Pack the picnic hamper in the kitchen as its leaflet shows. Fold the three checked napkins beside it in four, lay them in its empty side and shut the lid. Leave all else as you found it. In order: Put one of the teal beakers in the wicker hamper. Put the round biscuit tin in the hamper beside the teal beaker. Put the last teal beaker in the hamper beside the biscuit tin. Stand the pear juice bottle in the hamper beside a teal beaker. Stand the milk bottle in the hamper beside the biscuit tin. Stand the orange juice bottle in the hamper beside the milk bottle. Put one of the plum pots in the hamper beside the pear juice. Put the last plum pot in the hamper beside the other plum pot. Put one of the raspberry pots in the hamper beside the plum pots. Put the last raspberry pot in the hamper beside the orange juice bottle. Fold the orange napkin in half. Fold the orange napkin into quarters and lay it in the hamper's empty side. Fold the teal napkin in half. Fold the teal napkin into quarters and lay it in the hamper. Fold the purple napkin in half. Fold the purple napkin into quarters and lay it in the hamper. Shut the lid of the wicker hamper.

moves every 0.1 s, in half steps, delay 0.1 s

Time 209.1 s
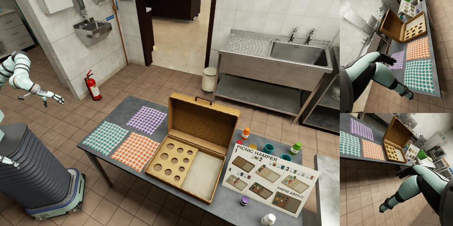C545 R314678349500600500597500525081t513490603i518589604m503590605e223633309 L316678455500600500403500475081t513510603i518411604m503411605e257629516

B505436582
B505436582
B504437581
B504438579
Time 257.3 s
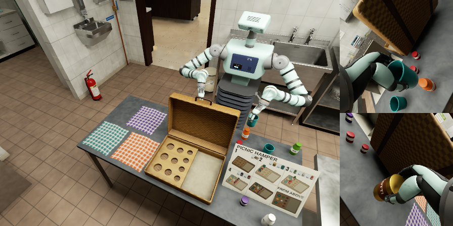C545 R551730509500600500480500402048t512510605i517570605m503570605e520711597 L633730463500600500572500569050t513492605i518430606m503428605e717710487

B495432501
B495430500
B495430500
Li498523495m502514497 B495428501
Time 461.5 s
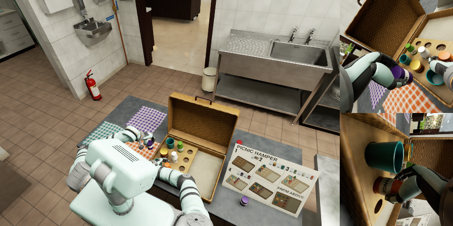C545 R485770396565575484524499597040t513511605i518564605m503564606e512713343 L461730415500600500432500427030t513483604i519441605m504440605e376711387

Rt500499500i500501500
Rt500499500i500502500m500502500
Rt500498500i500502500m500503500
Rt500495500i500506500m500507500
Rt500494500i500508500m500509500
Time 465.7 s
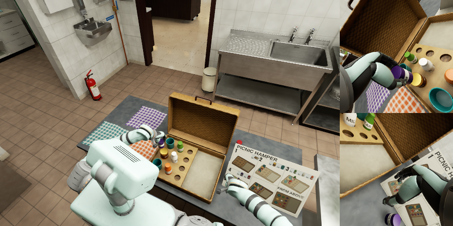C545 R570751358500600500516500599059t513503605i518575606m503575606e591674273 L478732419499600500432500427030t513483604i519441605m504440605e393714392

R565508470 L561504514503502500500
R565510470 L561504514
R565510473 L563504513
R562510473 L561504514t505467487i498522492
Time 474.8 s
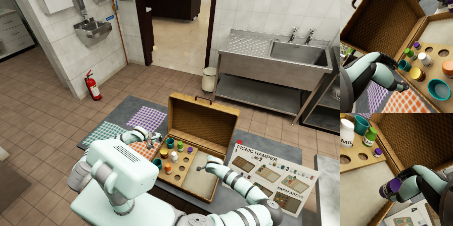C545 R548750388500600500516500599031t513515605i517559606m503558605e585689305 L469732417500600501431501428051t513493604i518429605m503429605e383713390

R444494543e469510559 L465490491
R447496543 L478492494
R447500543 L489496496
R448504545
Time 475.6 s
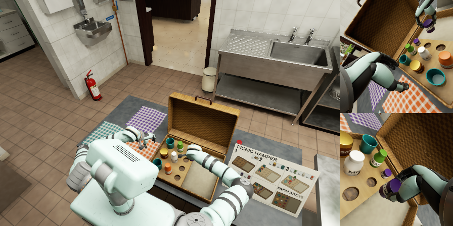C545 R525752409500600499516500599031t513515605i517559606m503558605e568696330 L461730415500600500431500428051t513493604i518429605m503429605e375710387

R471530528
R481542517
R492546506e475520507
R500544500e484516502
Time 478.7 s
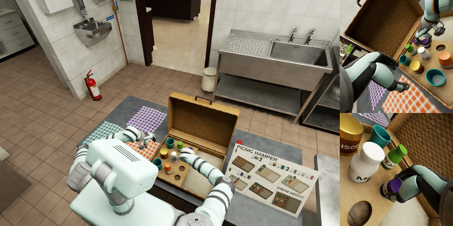C545 R518773417500600501516499599030t513516604i518560605m503558606e555706335 L461730415500600500431500428051t513493604i518429605m503429605e375710388

R500504497
R500502497
hold
hold
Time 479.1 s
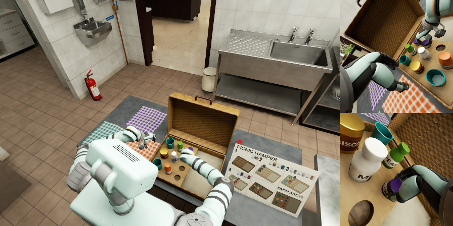C545 R518775417500600500516499599030t513516604i518560605m503558606e554707335 L461730415500600500431500428051t513493604i518429605m503429605e375710388

hold
Rt500511498i500493498m500496499
Rt499500500i500499500m500499500
Rt500499500i500501500m500501500
Rt500499500i500502500m500502500
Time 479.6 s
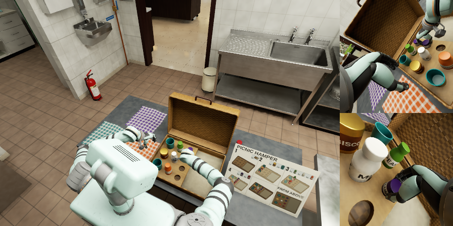C545 R518775417500600501516499599033t512514605i518560605m503559606e554707335 L461730415500600500431500428051t513493604i518429605m503429605e375710388

Rt500499500i500502500m500503500
Rt500498500i500503500m500503500
Rt500493500i500508500m500510500
Rm501509499
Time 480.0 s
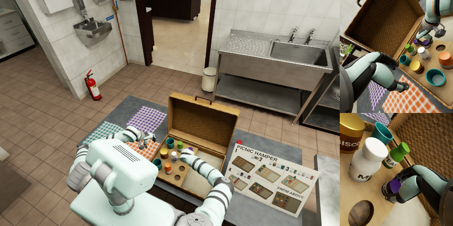C545 R518775417500600501516499599038t512512605i518563606m503562606e554707335 L461730415500600500431500428051t513493604i518429605m503429605e375710388

Rt501497500
Rm501502499
hold
Rt500501500
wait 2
R500482497
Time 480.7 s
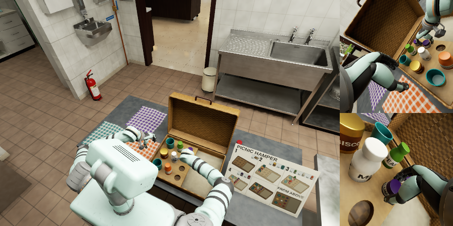C545 R518775417500600501516499599049t513509605i518570605m504570605e554707335 L461730415500600500431500428051t513493604i518429605m503429605e375710388

R500464497
R502448499
R500436497
R502432496e520464507
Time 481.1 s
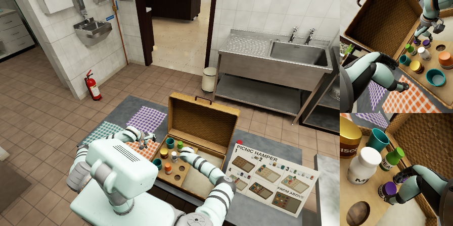C545 R518768417500600501516499599049t513509605i518570605m504570605e556704335 L461730415500600500431500428051t513493604i518429605m503429605e375710388

R502434493
R511440484
R518448474
R525458461
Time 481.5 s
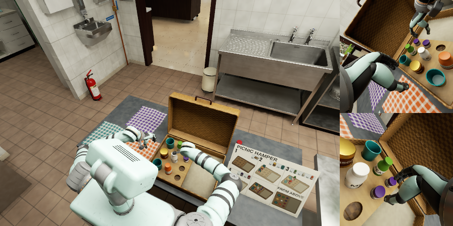C545 R519754415500600501517499599049t513509605i518570605m504570605e562697335 L461730415500600500431500428051t513493604i518429605m503429605e375710388

R531466451
R534470446
R534472446
R534472446
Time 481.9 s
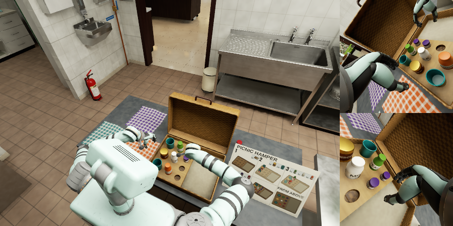C545 R525746406500600501516499599048t513509605i518570605m504570605e572693327 L461730415501600500431500428051t513493604i518429605m503429605e375710388

R537472446
R537472446e537468454
R534472446497498500500
R534472446
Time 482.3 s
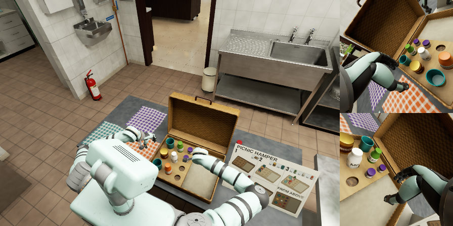C545 R533740394500600501516499599048t513509605i518570605m504570605e580688317 L461730415500600500431500428051t513493604i518429605m503429605e375710388

R534474446498500501500
R534472446
R533472447
R530476454
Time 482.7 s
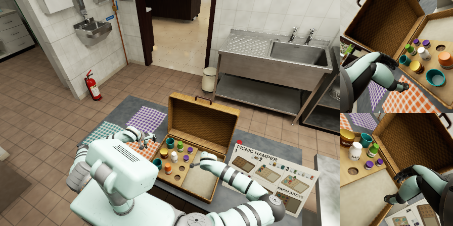C545 R540735383500600501516499599048t513509605i518570605m504570605e587681304 L461730415500600500431500428051t513493604i518429605m503429605e375710387

R526480462
R516484472
R511490481
R505494491 L499498498
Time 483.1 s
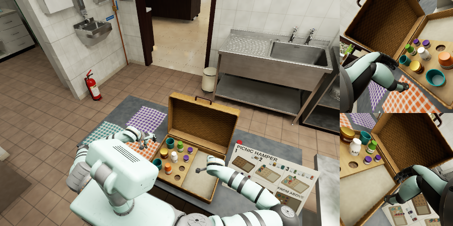C545 R546730374500600501516499599048t513509605i518570605m504570605e590675294 L461730415500600500431500428051t513493604i518429605m503429605e375710387

hold
hold
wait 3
R496498498
hold
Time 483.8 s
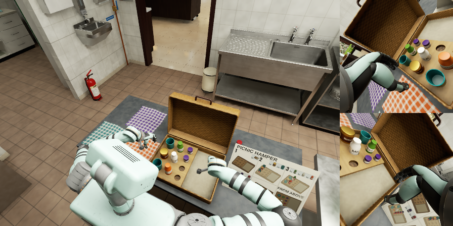C545 R547730373500600500516500599048t513509605i518570605m504570605e591675293 L461730415500600500431500428051t513493604i518429605m503429605e375710387

hold
hold
B500501500
B499505500
B498510500
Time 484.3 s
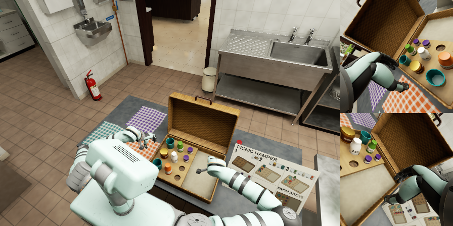C545 R546730373500600500516500599048t513509605i518570605m504570605e590675293 L461730415500600500431500428051t513493604i518429605m503429605e375710388

B497516500
B496522500
B495527499
B494532499
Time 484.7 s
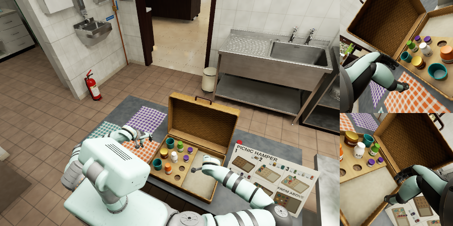C545 R539730375500600500516500599048t513509605i518570605m504570605e584675295 L454730417500600500431500428051t513493604i518429605m503429605e368710389

B494536500
B493541500
B492546499
B491550499
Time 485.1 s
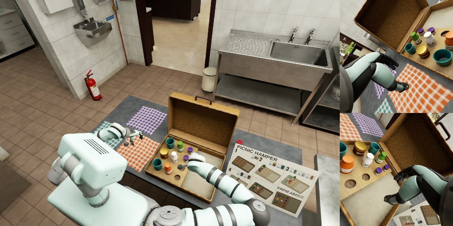C545 R522730380500600500516500599048t513509605i518570605m504570605e568675300 L437730422500600500431500428051t513493604i518429605m503429605e353710394

B490553500
B489557500
B489560499
B489563499
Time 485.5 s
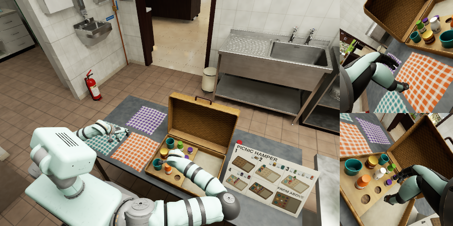C545 R498730387500600500516500599048t513509605i518570605m504570605e545675306 L413730429500600500431500428051t513493604i518429605m503429605e330710401

B488566499
B488568499
B488569499
B487570499
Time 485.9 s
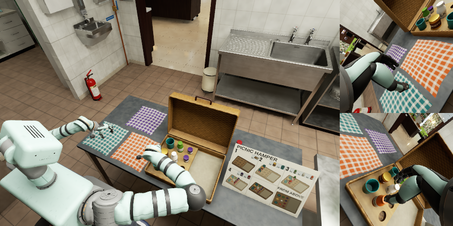C545 R469730395500600500516500599048t513509605i518570605m504570605e517675313 L385730437500600500430500428051t513493604i518429605m503429605e302710409

B487570500
B487571500
B487571499
B488571499
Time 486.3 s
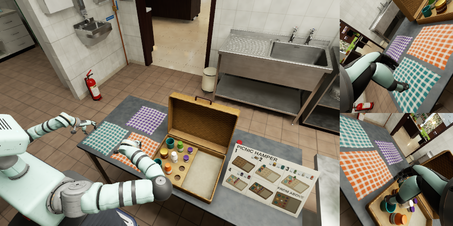C545 R439730403500600500517500599048t513509605i518570605m504570605e486675322 L354730446500600500430500428051t513493604i518429605m503429605e271710418

B488570499
B488568499
B488567499
B488564499
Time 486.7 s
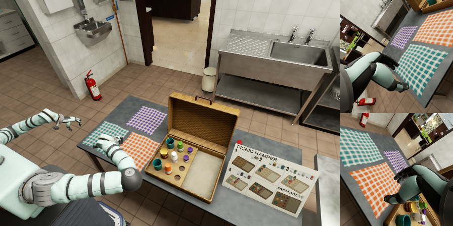C545 R408730412500600500517500599048t513509605i518570605m504570605e455675331 L324730455500600500430500428051t513493604i518429605m503429605e241710427

B489561500
B490558500
B490555499
B490552499
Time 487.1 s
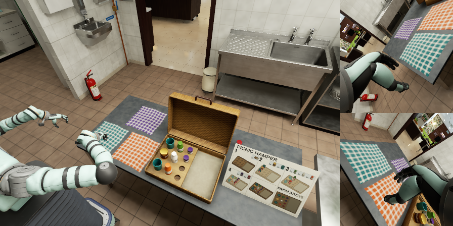C545 R385730419500600500517500599048t513509605i518570605m504570605e428675339 L300730462501600500430500429051t513493604i518429605m503429605e214710435

B491548499
B492543500
B493538500
B494534499
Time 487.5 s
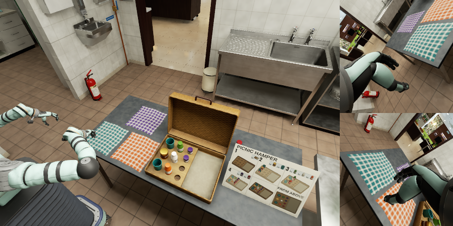C545 R362730426500600500517500599048t513509605i518570605m504570605e407675344 L277730469501600500430501429051t513493604i518429605m503429605e193710442

B495529499
B496524500
B497518500
B498513500
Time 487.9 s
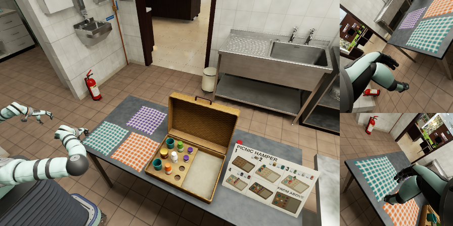C545 R350730429500600500517500598048t513509605i518570605m504570605e394675348 L266730472501600500430500429051t513493604i518429605m503429605e181710446

B499508500
hold
B500503496
B500508489
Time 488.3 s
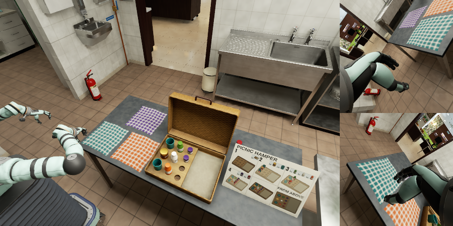C545 R348730430500600500518500598048t513509605i518570605m504570605e391675349 L263730473500600500430500429051t513493604i518429605m503429605e177710447

B500513482
B500518476
B500524469
B501529463
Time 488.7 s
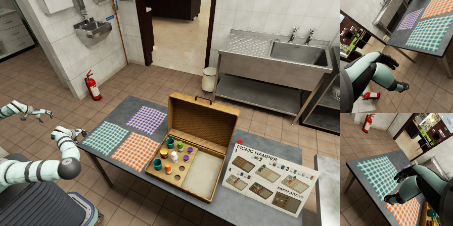C545 R347730427500600500523500597048t513509605i518570605m504570605e385675345 L265730475500600500426500433051t513493604i518429605m503429605e177710454

B502533457
B502537451
B502541446
R497496500 B502545441
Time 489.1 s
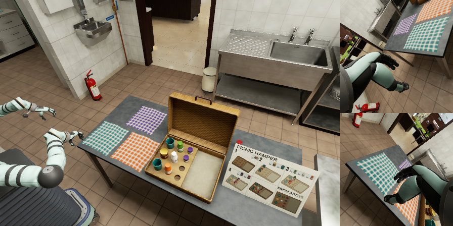C545 R342730422500600500537500593048t513509605i518570605m504570605e370675336 L268730482500600500417500445051t513493604i518429605m503429605e178710471

B503548436
B503551433
B503555429
B504557425
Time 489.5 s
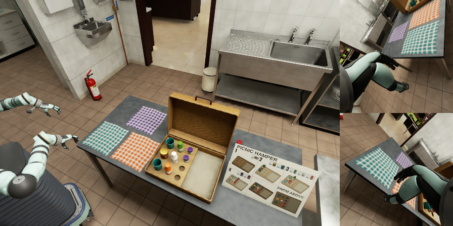C545 R335730416500600500555500584048t513509605i518570605m504570605e346675326 L274730489500600500407500462051t513493604i518429605m503429605e183710496

B504559423
B504561421
B505562419
B505562418
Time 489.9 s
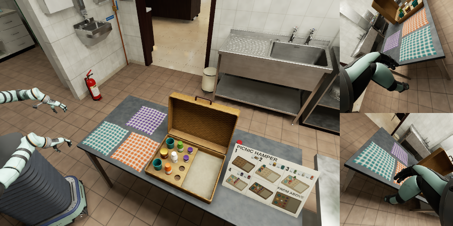C545 R324730411500600500574500568048t513509605i518570605m504570605e314675321 L283730496500600500401500486051t513493604i518429605m503429605e197710525

B505563418
B505563418
B505562418
B504561420
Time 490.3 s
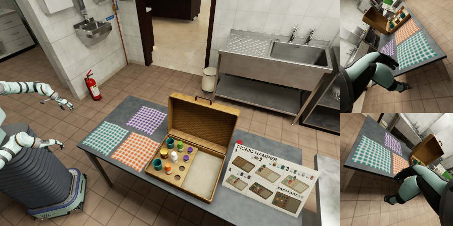C545 R313730408500600500588500547048t513509605i518570605m504570605e280675324 L295730502500600500401500511051t513493604i518429605m503429605e218710551

B504560421
B504558424
B504556426
B504553430
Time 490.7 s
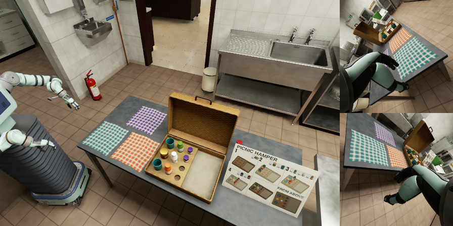C545 R301730409500600500597500524048t513509605i518570605m504570605e248675335 L306730504500600500406500535051t513493604i518429605m503429605e244710570

B503551434
B502548438
B502544443
B502540448
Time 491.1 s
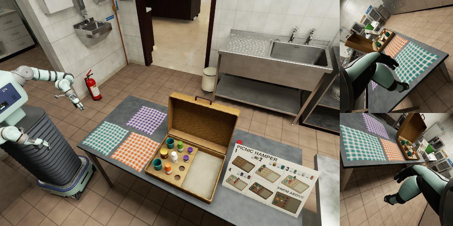C545 R292730411500600500600500504048t513509605i518570605m504570605e225675350 L316730503500600500415500553051t513493604i518429605m503429605e269710581

B502535453
B502531459
B501527465
B500522471
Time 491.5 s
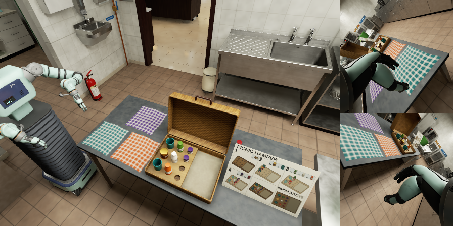C545 R287730414500600500600500490048t513509605i518570605m504570605e210675363 L323730502500600500424500564051t513493604i518429605m503429605e288710585

B500517478
B501512485
B500507491
hold
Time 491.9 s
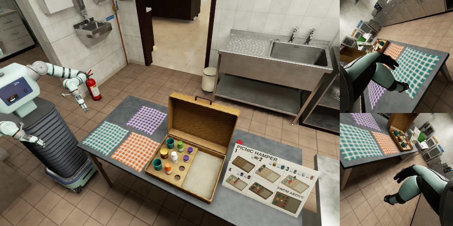C545 R284730416500600500599500484048t513509605i518570605m504570605e204675371 L325730501500600499427501569051t513493604i518429605m503429605e298710586

B500504500
B500511501
B500517500
B500523500
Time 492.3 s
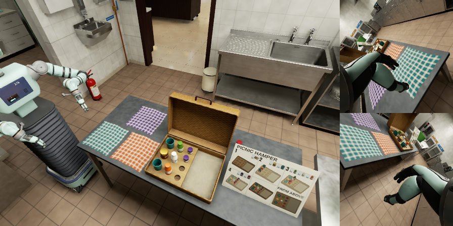C545 R284730417501600501599500484048t513509605i518570605m504570605e205675374 L326730502500600500428500569051t513493604i518429605m503429605e299710589

B500530500
B500536500
B500541500
B500546500
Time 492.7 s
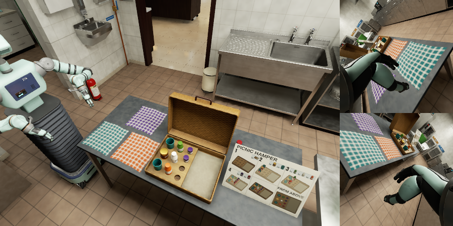C545 R290730429500600500599500484048t513509605i518570605m504570605e210675385 L332730514500600500428500569051t513493604i518429605m503429605e305710600

B500551500
B500555500
B500559500
B500562500
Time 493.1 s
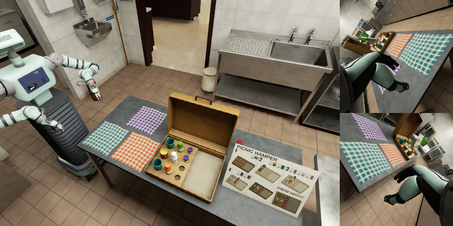C545 R301730451500600500599500484048t513509605i518570605m504570605e220675405 L343730536500600500428500569051t513493604i518429605m503429605e315710620

B500565499
B500568499
B500569500
B500571500
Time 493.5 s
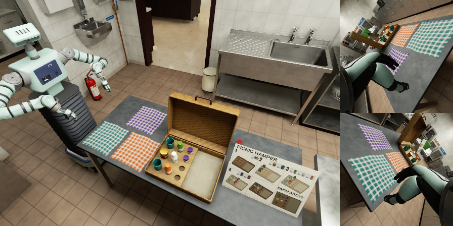C545 R313730474500600500599500484048t513509605i518570605m504570605e232675431 L355730559500600500428500569051t513493604i518429605m503429605e328710646

B500572500
B500571500
B500571500
B500570500
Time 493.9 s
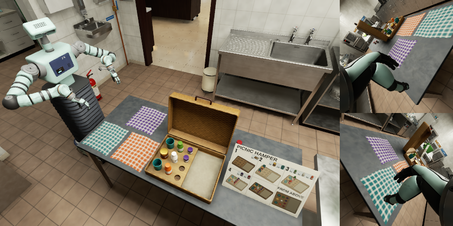C545 R327730503500600500599500484048t513509605i518570605m504570605e247675460 L369730588500600500428500569051t513493604i518429605m503429605e342710674

B500568499
B500565499
B500562500
B500559500
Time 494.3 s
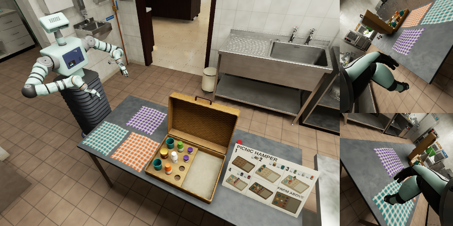C545 R342730534500600500599500484048t513509605i518570605m504570605e260675487 L384730619500600499428500570051t513493604i518429605m503429605e355710701

B500556500
B500551500
B500546500
B500541500
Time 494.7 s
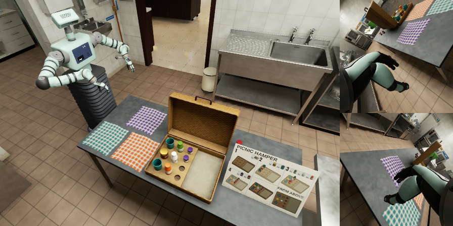C545 R353730556500600500599500484048t513509605i518570605m504570605e271675509 L395730641500600499428500570051t513493604i518429605m503429605e366710724

B500536500
B500530500
B500524500
B500518500
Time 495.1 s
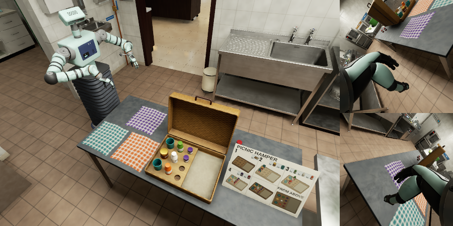C545 R359730569500600500599500484048t513509605i518570605m504570605e278675524 L402730654500600499428500570051t513493604i518429605m503429605e374710738

B500511500
B500505500
hold
hold
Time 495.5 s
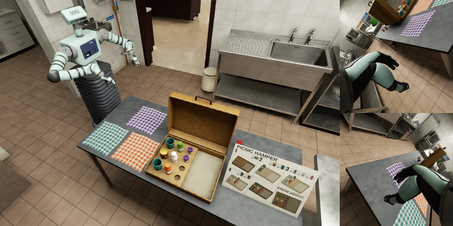C545 R361730573500600500599500484048t513509605i518570605m504570605e280675529 L403730658500600499428500570051t513493604i518429605m503429605e376710743

hold
hold
hold
hold
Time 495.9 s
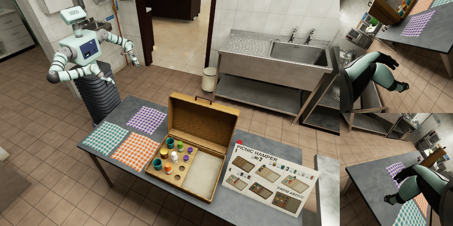C545 R361730572500600500599500484048t513509605i518570605m504570605e281675529 L403730657500600500428500569051t513493604i518429605m503429605e376710743

hold
hold
hold
B500502497
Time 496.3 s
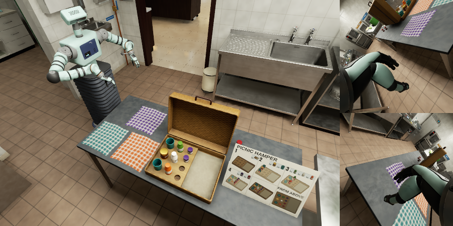C545 R361730572500600500599500484048t513509605i518570605m504570605e281675529 L403730657500600500428500569051t513493604i518429605m503429605e376710743

B500506492
B500511486
B500516479
B500520473
